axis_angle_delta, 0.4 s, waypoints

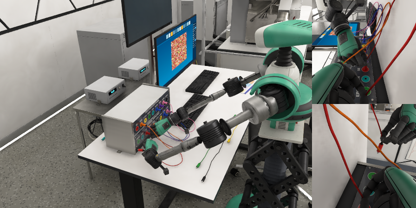R 649 129 59, 82 -4 -57, 7 100 2, 0, tips 18 41 105, 19 52 106, 6 45 63, -10 43 56, -22 42 51. L 610 289 69, 78 -25 -57, 10 95 -28, 0, tips 18 -40 107, 19 -52 109, 7 -45 63, -10 -43 56, -22 -42 51. Base. Camera -36 1357 1031, 41 -78 -48, -90 -43 -6

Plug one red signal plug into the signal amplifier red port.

right position: 0.7 0.0 -0.5; rotation: 0.01 0.86 0.51 0.4; thumb: 0.5 2.6 -2.1; index: 0.7 -2.7 -2.2; middle: 0.0 0.0 0.1; ring: 0.0 0.0 0.0; little: 0.0 0.0 0.0
left position: 0.3 0.0 -0.3; rotation: -0.13 0.99 -0.08 0.2; thumb: 0.1 -0.9 -0.5; index: 0.2 0.9 -0.5; middle: 0.0 0.0 0.1; ring: 0.0 0.0 0.0; little: 0.0 0.0 0.0
base: 0.1 0.0 0.0
